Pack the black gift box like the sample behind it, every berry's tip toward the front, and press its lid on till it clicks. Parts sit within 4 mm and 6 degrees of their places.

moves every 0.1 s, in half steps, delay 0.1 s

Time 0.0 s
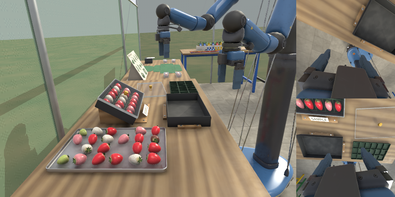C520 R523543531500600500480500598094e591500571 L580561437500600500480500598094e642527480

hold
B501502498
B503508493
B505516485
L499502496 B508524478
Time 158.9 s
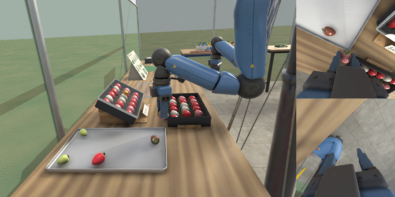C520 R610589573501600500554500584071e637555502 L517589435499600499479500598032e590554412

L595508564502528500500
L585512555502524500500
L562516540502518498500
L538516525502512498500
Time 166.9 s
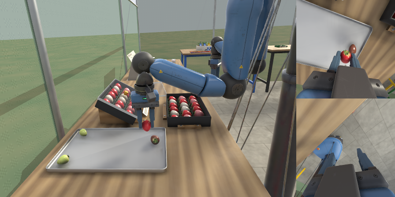C520 R610589573501600500554500584071e637555502 L501590414499600500599501515032e574555416

L604498568502428498500
L602500566500430500500
L598500565500432500500
L595502562502434500500
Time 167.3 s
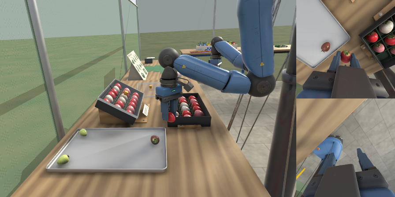C520 R610590573501600500554500584071e637555502 L523589429499600499577501564032e596553412

L590502559502438500500
L585502555502442498500
L581504554502444500500
L577508553502444500500
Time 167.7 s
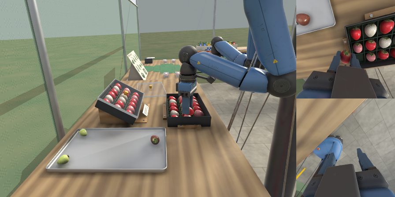C520 R610589573500600500554500584071e637555502 L543589441500600499540501592032e605548397

L572512548502450498500
L555516535502464498500
L533516522502476500500
L517510511502488500500
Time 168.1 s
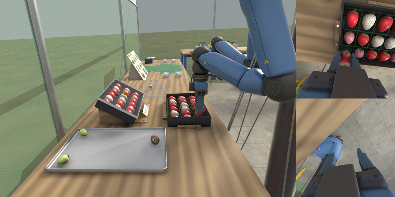C520 R610589573500600500554500584071e637555502 L556592450500600499509501600032e597546383

hold
hold
hold
hold
hold
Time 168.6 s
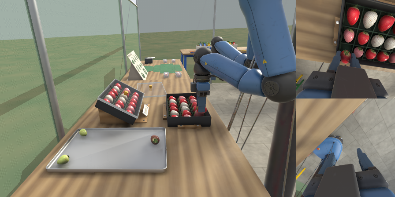C520 R610589573500600500554500584071e637555502 L557593451500600500506500600032e595546381

hold
L498516502
L498532502
L498538500
L500538498500502500500
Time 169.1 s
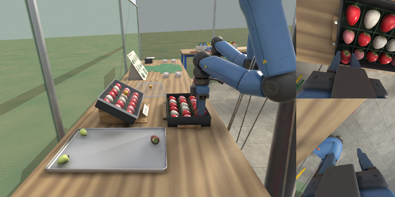C520 R610589573500600500554500584071e637555502 L557597451500600500506500600032e595546382

L500530500
L500518500
L500508500
L502502500500500500504
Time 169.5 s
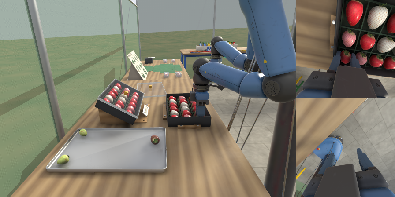C520 R610589573500600500554500584071e637555502 L557603451500600500507500600032e595546381

hold
L500500500
hold
L500498500
L500486500
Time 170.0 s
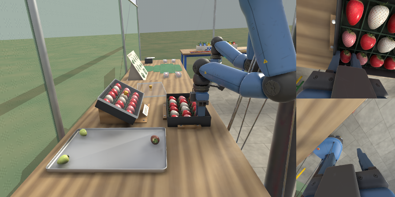C520 R610589573500600500554500584071e637555502 L557604451500600500507500600036e595546381

L500470500
L498448498
L495438495
L478452484500506500500
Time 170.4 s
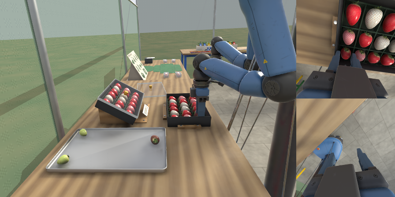C520 R610589573500600500554500584071e637555502 L557597451500600500507500600036e596546382

L457474472500512500500
L438488460500516500500
L426496450500520500500
L414500443498522500500
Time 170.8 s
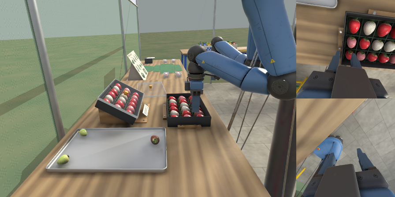C520 R610589573500600500554500584071e637555502 L548590445500600500514499599036e603547389

L405502436498524500500
L400502433498528500500
L393502431498528502500
L394500426498528502500
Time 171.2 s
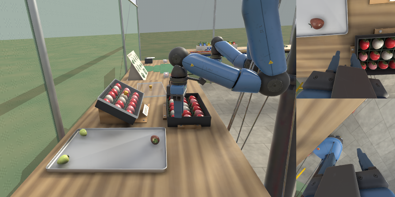C520 R610590573500600500554500584071e637555502 L528590432501600501533499595036e601551409

L408500421498528500500
L429500427498524500500
L458500446498516500500
L478500466498508500500
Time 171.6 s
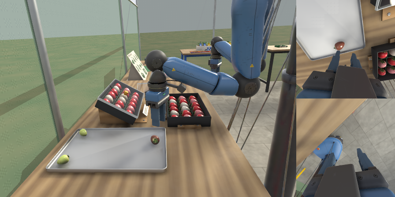C520 R610589573500600500554500584071e637555502 L508590415501600501551499586036e584555416

hold
hold
L500500500
hold
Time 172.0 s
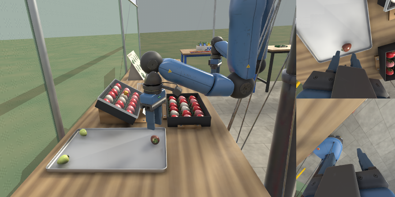C520 R610589573500600500554500584071e637555502 L506590411500600500554500584036e581555417

hold
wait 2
B500499502
B498495511
B495488525
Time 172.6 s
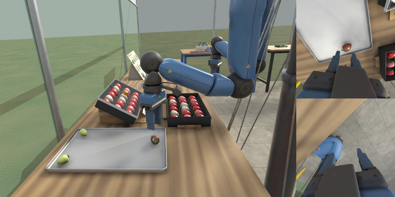C520 R610589573500600500554500584071e637555502 L506590411500600500554500584036e581555417

B493481539
L507496503500502502500 B491476551
B490471561
L502498502 B489468567
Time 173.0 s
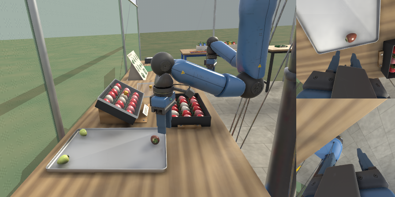C520 R602589575501600500544500590071e637555508 L517590403500600500544500590036e592555417

B489467570
B489467570
B490468568
B491471561
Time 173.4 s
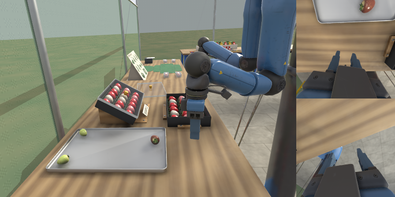C520 R588589579500600500524500597071e637555520 L542590392500600500524500597036e612555422

B492476552
B493482541
B495488528
B497494513
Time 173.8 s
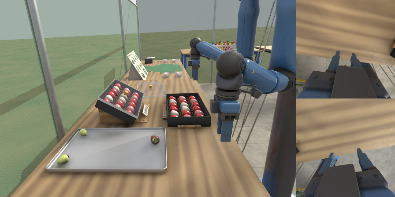C520 R577590579500600500508500600071e634555529 L562589387500600500508500600036e626555428

hold
hold
hold
hold
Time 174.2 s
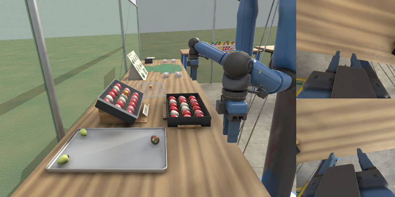C520 R575589578500600500505500600071e634555530 L565590386500600500506500600036e628555429

hold
R486504503
R464506506500498500481
R433502510500496502500
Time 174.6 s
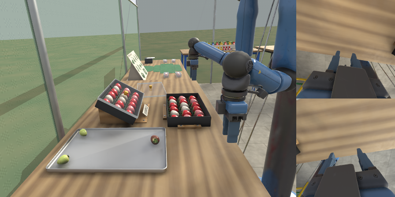C520 R574590579500600500505500600071e633555531 L565590386500600500506500600036e628555429

R405498516500496502500
R385496518500496500500
R377494520498496500500
R376496520498494500500
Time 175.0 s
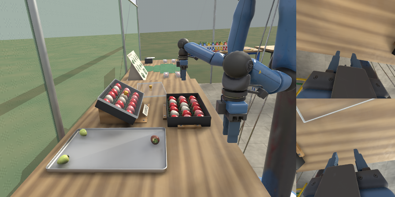C520 R554590582500600500502500600052e619554540 L565590386500600500506500600036e628555429

R376498520500494502500
R375498518500494502500
R377502518500494502500
R383516519500496502500
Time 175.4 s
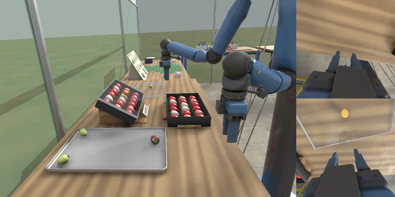C520 R527590586501600500498500600052e596547551 L565590386500600500506500600036e628555429

R397530518500496502500
R425532514
R455524508500498502500
R482512504
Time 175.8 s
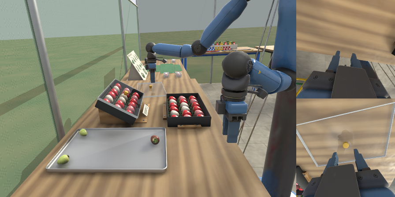C520 R504595590501600500495501600052e577535557 L564590386500600500506500600036e628555429

hold
R502500502
hold
hold
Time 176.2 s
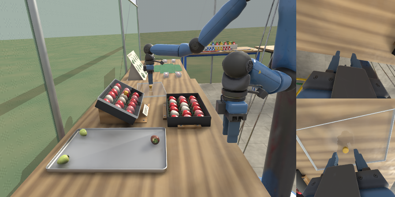C520 R502597590500600500494500600052e575532558 L565590386500600500506500600036e628555429

R500518500
R500534500
R500536500
R500532502
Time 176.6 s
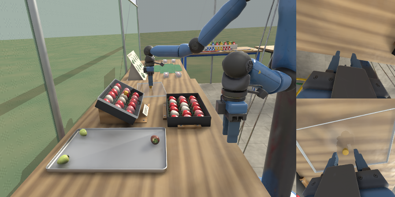C520 R502601590500600500494500600052e574532558 L565590386500600500506500600036e628555429

R500524502
R500512500500500500495
R500504500
R500502500500500500495
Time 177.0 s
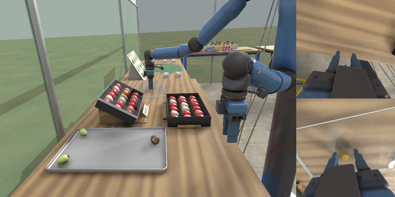C520 R502606590500600500494500600052e573531559 L565590386500600500506500600036e628555429

R500500500
R500500500500500500495
hold
R500500500500500500495
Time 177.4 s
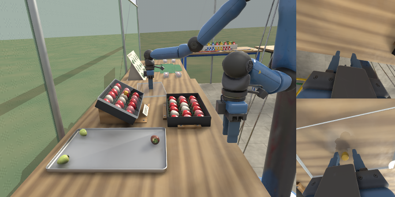C520 R502606590500600500494500600043e573531559 L565590386500600500506500600036e628555429

hold
R500500500500500500495
hold
R500500500500500500495
